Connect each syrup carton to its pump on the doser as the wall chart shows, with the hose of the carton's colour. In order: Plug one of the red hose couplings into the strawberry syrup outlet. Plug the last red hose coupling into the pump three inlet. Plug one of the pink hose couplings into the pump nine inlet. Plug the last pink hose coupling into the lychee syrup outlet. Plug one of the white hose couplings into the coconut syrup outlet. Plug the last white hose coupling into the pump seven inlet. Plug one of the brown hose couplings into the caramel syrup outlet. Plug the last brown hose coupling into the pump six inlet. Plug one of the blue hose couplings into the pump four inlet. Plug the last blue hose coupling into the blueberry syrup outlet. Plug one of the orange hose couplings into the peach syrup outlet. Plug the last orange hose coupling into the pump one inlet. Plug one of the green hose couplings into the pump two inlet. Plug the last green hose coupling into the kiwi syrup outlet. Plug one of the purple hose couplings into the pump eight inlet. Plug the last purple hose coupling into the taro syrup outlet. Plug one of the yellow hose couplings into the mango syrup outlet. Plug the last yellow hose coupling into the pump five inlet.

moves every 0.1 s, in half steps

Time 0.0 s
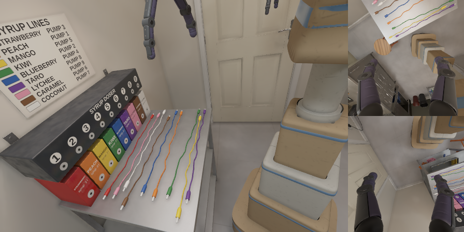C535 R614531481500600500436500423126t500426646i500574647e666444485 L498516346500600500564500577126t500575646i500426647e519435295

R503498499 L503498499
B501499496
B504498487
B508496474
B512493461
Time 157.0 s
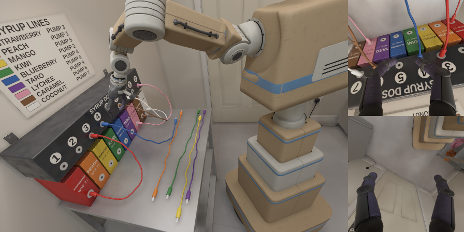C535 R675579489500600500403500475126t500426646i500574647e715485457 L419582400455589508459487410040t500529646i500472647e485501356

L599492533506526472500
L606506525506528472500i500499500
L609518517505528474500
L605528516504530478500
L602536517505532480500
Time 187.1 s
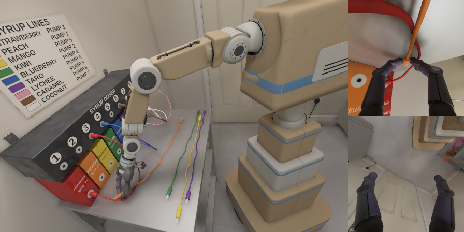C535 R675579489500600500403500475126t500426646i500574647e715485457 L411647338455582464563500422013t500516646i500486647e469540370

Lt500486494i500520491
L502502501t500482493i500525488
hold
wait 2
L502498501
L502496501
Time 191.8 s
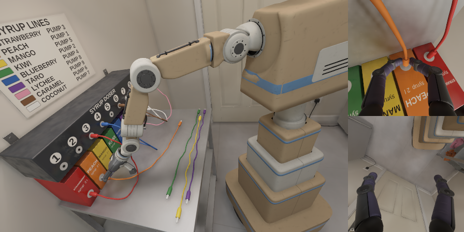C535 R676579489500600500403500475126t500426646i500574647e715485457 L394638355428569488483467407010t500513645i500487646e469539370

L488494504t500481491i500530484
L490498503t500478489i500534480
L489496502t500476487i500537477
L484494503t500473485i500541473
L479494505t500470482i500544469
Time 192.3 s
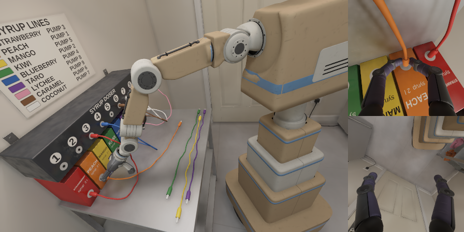C535 R676579489500600500403500475126t500426646i500574647e715485457 L392638355429569488483467407009t500512645i500487646e469540370

L474494508
L472496507t500471483
L474494508t500471483
hold
L488496504
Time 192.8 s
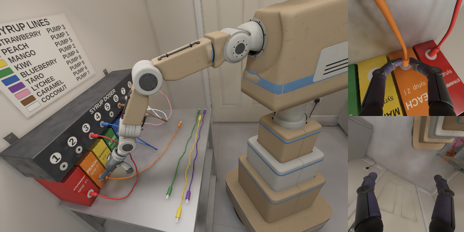C535 R676579489500600500403500475126t500426646i500574647e715485457 L391638355429569488483466407008t500512645i500487646e469542370

L497496503
L504496499
L509496499
L509496499
hold
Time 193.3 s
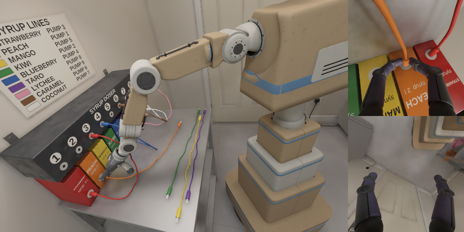C535 R675579489500600500403500475126t500426646i500574647e715485457 L391638355428568489483467407008t500512645i500487646e469540370

hold
L507494498t500484493i500525488
L509494499t500501500i500501500
L516488497t500502500i500498500
L527484497498502499500t500504499i500497499
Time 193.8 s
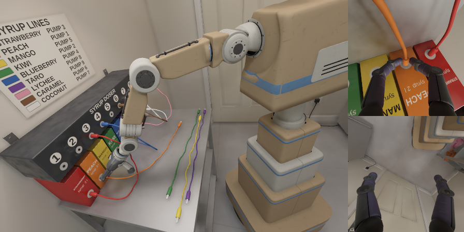C535 R675579489500600500403500475126t500426646i500574647e715485456 L393637355428568489483467407014t500515645i500485647e469539370

L541478493497502497500t500510500i500490499
L551474488496502494500t500514501i500485500
L562472481494504494500i500488500
L572474477492506493500
L575476473492504493500i500498500
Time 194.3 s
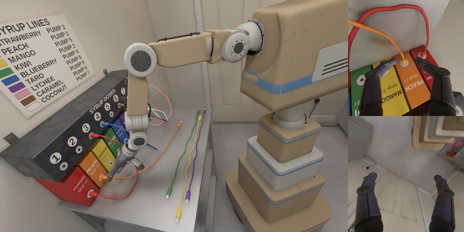C535 R675579489500600500403500475126t500426646i500574647e715485457 L409631352431571487478462410041t500529646i500471646e470527370

L578478472491504490500
L580480473491506490500
L580484473491506490500
L580486473491506490500e506480496
L580488471491506490500e505484498
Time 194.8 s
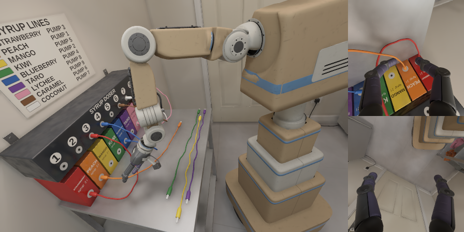C535 R675579489500600500403500475126t500426646i500574647e715485457 L429627345436575484470457415041t500529646i500471646e471519371

L580492473491506490500
L581496475491508488500
L586498477491512488500
L593504482492514487500
L598510492493520483500
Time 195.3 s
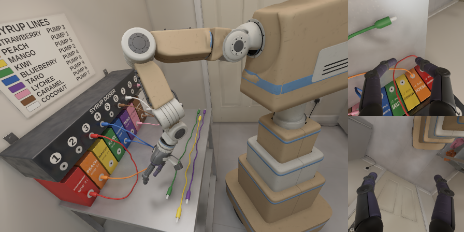C535 R675579489500600500403500475126t500426646i500574647e715485457 L453628340444581483457454422042t500529646i500471646e471521370

L595514508498526480500
L579512530504528482500
L559508548509530482500
L544504567514532479500
L532500577516532480500
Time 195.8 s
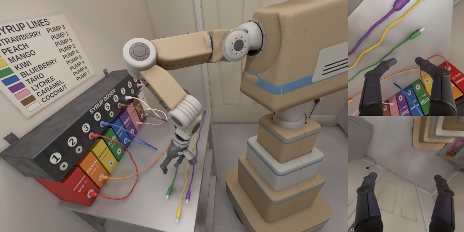C535 R675579489500600500403500475126t500426646i500574647e715485457 L469631350455589499433466434042t500529646i500471646e470527368

L525496585516532480500
L522494588516530480500
L521494592516530478500
L521494596516532478500
L524496602516532480500
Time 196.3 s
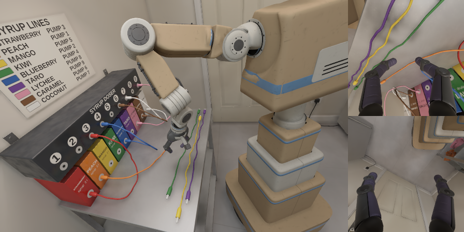C535 R675579489500600500403500475126t500426646i500574647e715485457 L475630375475594522413487453042t500529646i500471647e472516373

L525498602515530482500
L531502604514532484500
L535504599513532488500
L538506598514532490500
L538508596513532492500
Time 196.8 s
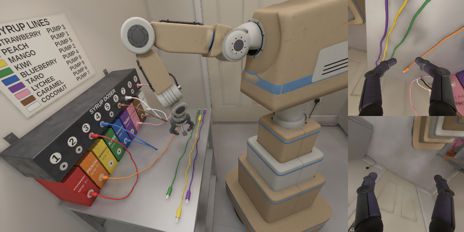C535 R675579489500600500403500475126t500426646i500574647e715485456 L484632406497592539402504482042t500529646i500471647e472513376

L538512598513534494500
L532512596514534496500
L517510584517532500500
L499508574518532502500
L479508560518532502500
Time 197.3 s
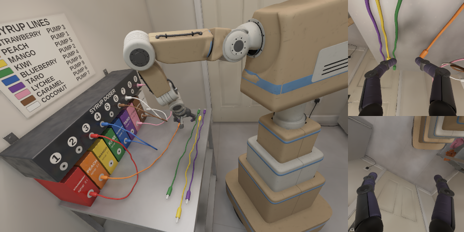C535 R675579489500600500403500475126t500426646i500574647e715485456 L488635429511586550401505513042t500529646i500471647e470522376

L461506546518530504500
L451504531515524505500
L454502518511514504500
L464502511506508502500
L479502505
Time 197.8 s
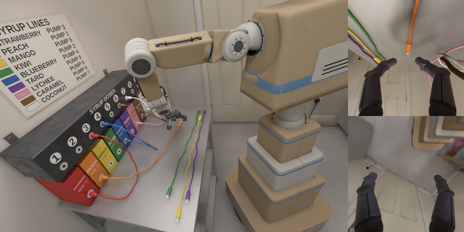C535 R675579489500600500403500475126t500426646i500574647e715485456 L477637436518581556404500529042t500529646i500471647e469528375

L489500500
L498498499
hold
hold
hold
L501508498502502501500t500495500i500505500
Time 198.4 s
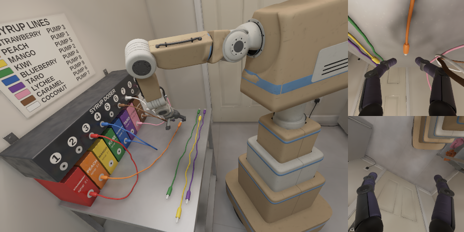C535 R675579489500600500403500475126t500426646i500574647e715485456 L476637436517581556404500529042t500529646i500471647e469528375

L501520498502504501500
L501526498499504502500t500495500i500505500
L500526500499502502500t500495500i500505500
L501522498t500495500i500505500
L503514499t500495500i500505500
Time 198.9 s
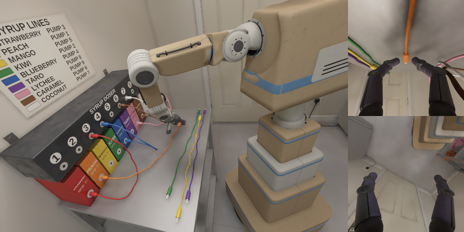C535 R675579489500600500403500475126t500426646i500574647e715485456 L476645436518581556405500531025t500520646i500479646e468536374

L503508499t500495500i500505500
L503506499t500495500i500505500
L503506499500502500500t500495500i500505500
L501504498t500495500i500505500
Lt500495500i500505500
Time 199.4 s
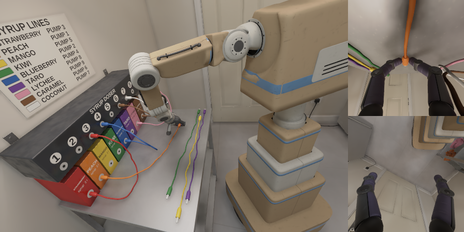C535 R675579489500600500403500475126t500426646i500574647e715485456 L476646436519581556405499532013t500514646i500484647e468538374

Lt500495498i500508497
Lt500490495i500517492
Lt500485492i500524488
hold
L503500497t500485493
L503498497
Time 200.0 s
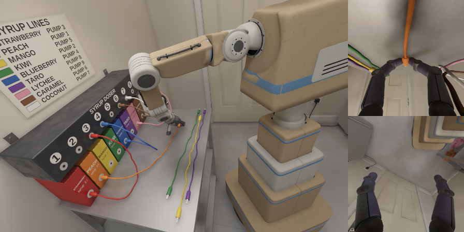C535 R675579489500600500403500475126t500426646i500574647e715485456 L476647436519581556405499532010t500512645i500486646e468538374

L503494497
L503490497
L503484499t500487495i500519492
L503482499t500492497i500512496
L503486499t500494498i500510497
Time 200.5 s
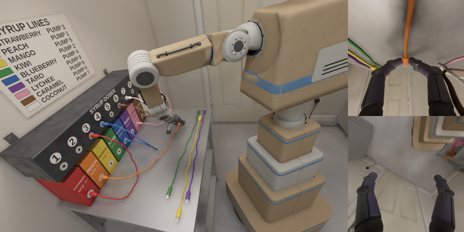C535 R675579489500600500403500475126t500426646i500574647e715485456 L476644436519581556405500532010t500513646i500486646e468536374

hold
Li500511496
Lt500493497
hold
L503490497500498500500t500488495i500517493
L508478494t500485493i500522490
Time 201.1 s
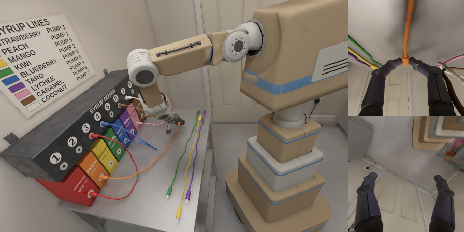C535 R675579489500600500403500475126t500426646i500574647e715485456 L476643436519581556405500532010t500513646i500486646e468535374

L515468486499496502500
L525460477497492501500
L535452461495488502500
L543448443491482501500t500484492i500524488
L537446424489478502500t500481490i500528485
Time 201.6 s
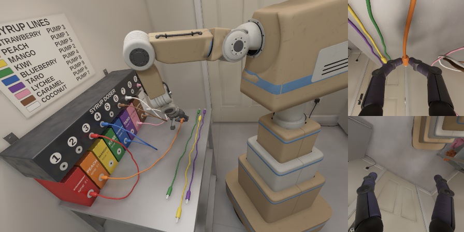C535 R675579489500600500403500475126t500426646i500574647e715485456 L483633428512584554403500523009t500512645i500486646e470520376

L523450411489474502500t500478488i500532481
L500456404490470503500t500475486i500536478
L476464405490468505500t500473484i500539474
L457468404490468505500t500470482i500542471
L448470407491468507500
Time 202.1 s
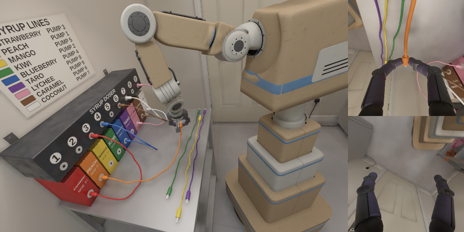C535 R675579489500600500403500475126t500426646i500574647e715485456 L480622404495589546400497496008t500511645i500487646e475506376

L445470411493468508500
L442470412493468508500
L444468412492470510500
L446464411493468513500t500473485i500539475
L448460412493466513500t500478488i500533481
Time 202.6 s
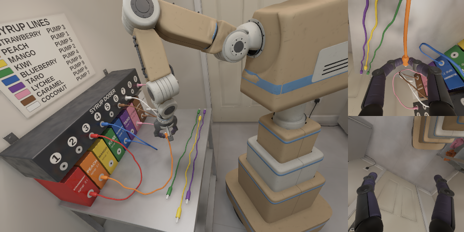C535 R675579489500600500403500475126t500426646i500574647e715485456 L465615380476590536406488468008t500511645i500487646e479500374

L450458413493466513500t500475486i500537477e510484495
L451456415493466513500t500476487i500536479
L451454415493466513500t500480490i500530484
L451450415494466511500t500482491i500528486
L453446418494466511500t500486494i500521490
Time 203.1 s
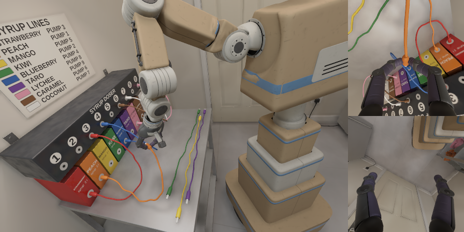C535 R675579489500600500403500475126t500426646i500574647e715485457 L451603357458589520422477441008t500512645i500487646e482496372

L453444422494466511500
L451442423496466511500
L446442426496468511500
L440442430498468512500
L430448441500466513500
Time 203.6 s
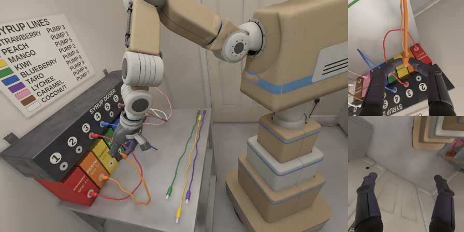C535 R675579489500600500403500475126t500426646i500574647e715485457 L437588336447585503446469422009t500512646i500487646e486491371

L418462456502468513500t500484492i500523489
L407482474502472513500t500481490i500527486e480520508
L399500492504474514500t500478488i500531482e471532511
L402516508504478512500t500475486i500535479
L409524517503482510500t500473484i500539475
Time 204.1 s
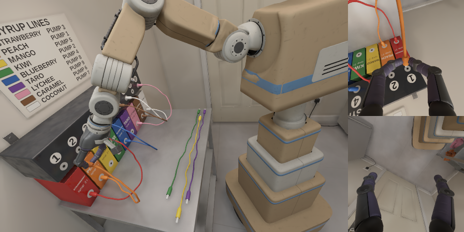C535 R675579489500600500403500475126t500426646i500574647e715485457 L412585330439579491470467410008t500512645i500487646e481497372

L425524520501488509500t500470481i500542471
L443518518500492506500
L464512513501496504500
L478508509t500471482
L488504504t500473484i500539475
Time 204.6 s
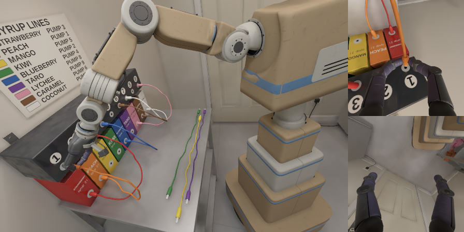C535 R675579489500600500403500475126t500426646i500574647e715485457 L397590334436576488478467408007t500511645i500487646e477504372

L496500501t500479489i500531482
L500498500t500485493i500523489
Lt500486494i500521491
hold
hold
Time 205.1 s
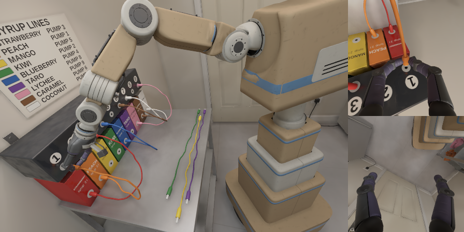C535 R675579489500600500403500475126t500426646i500574647e715485457 L396591335436576488478467408009t500512646i500487646e476505372

L494496500499498497500
L484496503498498493500
L482498504
L482498504
L482496504
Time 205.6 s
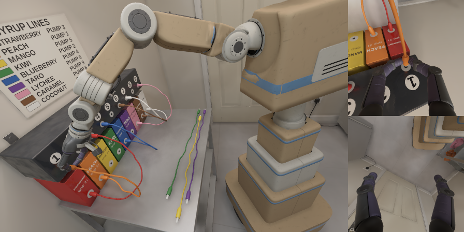C535 R675579489500600500403500475126t500426646i500574647e715485457 L392591336439578487477467408009t500512646i500487646e475507372

L483496505
L485496505
L486496504
L486496504t500482491i500525487
L486498504t500479489i500529484
